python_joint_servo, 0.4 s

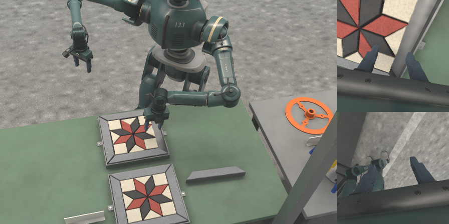R joints 101 86 -111 126 -94 82 -134, 331 -360 152, 0 1 -100, -10 -100 -1, 70. L joints 70 37 -86 105 -111 78 -67, 449 113 84, 11 -10 -99, -71 69 -15, 57. Torso joints 427. Base. Camera 1519 650 1584, -60 -26 -76, -46 89 6
right.servo_j([1.771, 1.498, -1.933, 2.194, -1.646, 1.430, -2.344])
right.gripper.move(0.070)
left.servo_j([1.227, 0.654, -1.503, 1.824, -1.931, 1.369, -1.164])
left.gripper.move(0.057)
torso.move(0.427)
base.move(0.000, 0.000, 0.000)

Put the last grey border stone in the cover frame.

left.servo_j([1.216, 0.811, -1.463, 1.814, -1.902, 1.382, -1.038])
